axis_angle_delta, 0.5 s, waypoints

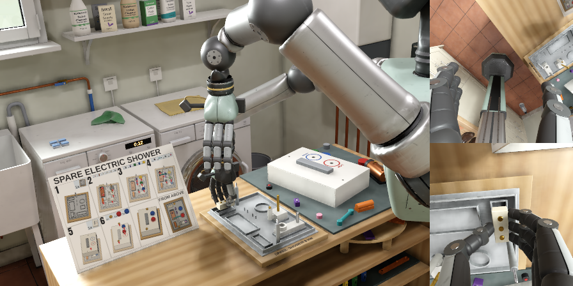R 595 -445 68, 3 -3 -100, 71 -71 4, 18, tips 0 -19 144, 23 17 146, 0 17 146, -23 17 147. L 484 -28 438, 0 0 -100, 0 -100 0, 126, tips 0 76 145, 23 -74 147, 0 -74 147, -23 -74 147. Base. Camera 232 1002 903, 24 -89 -38, -97 -23 -6

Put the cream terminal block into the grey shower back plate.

right position: 0.1 0.2 -1.0; rotation: -0.86 -0.27 0.44 1.2; gripper: 0.4; thumb: 0.0 1.9 -0.8; index: 0.0 -1.0 -0.4; middle: 0.0 -1.2 -0.4; ring: 0.0 -1.0 -0.4
left position: 0.0 0.1 0.0; rotation: -0.73 -0.68 0.11 0.1
base: 0.1 0.0 0.0
